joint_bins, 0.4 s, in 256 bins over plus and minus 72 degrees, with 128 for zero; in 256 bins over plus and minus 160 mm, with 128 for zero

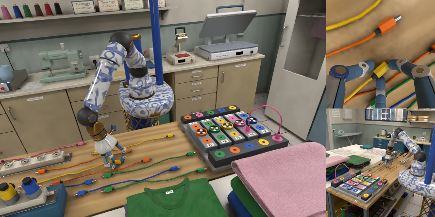R joints 17 50 -22 91 35 55 -86, 494 -210 18, 0 24 -97, 87 48 12, 29, tips 0 -21 146, 20 12 147, -19 11 146. Torso joints 583. Base. Camera 1163 -156 612, -85 22 -48, 28 96 -7

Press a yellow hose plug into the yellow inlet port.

128 128 128 127 128 128 128 35 128 131 128 130 129 128 131 127 128 128 128 128 128
